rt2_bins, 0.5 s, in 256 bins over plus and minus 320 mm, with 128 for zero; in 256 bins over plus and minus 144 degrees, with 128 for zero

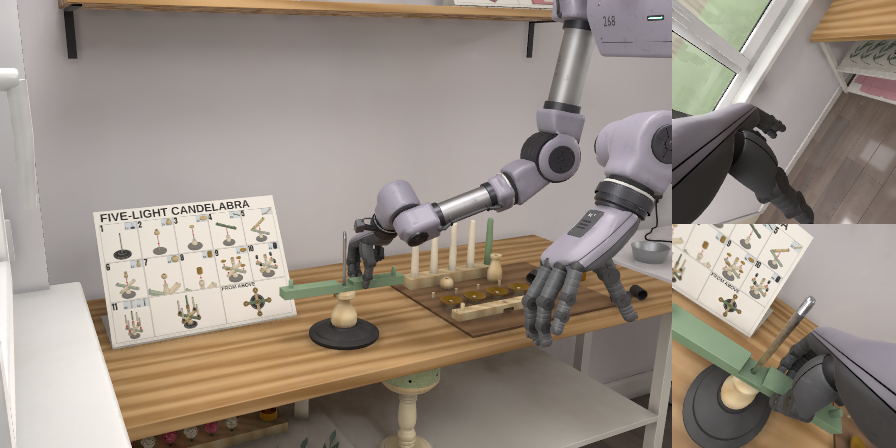R 442 -347 125, 7 2 -100, 27 -96 0, 24, tips 14 26 124, 22 65 126, 5 66 125, -12 43 55, -28 40 51. L 317 326 303, -15 17 -97, -99 4 16, 96, tips 15 12 123, 26 -105 124, 5 -106 125, -16 -106 122, -40 -102 103. Base. Camera 735 995 618, -17 -95 -26, -98 17 0

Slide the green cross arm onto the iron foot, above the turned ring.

0 128 128 128 128 128 128 180 127 119 130 128 133 129 128 132 129 128 128 128 128 128 128 128 128 128 128 128 128 0 128 128 128 128 128 128 128 128 128 128 128 128 128 128 128 128 128 128
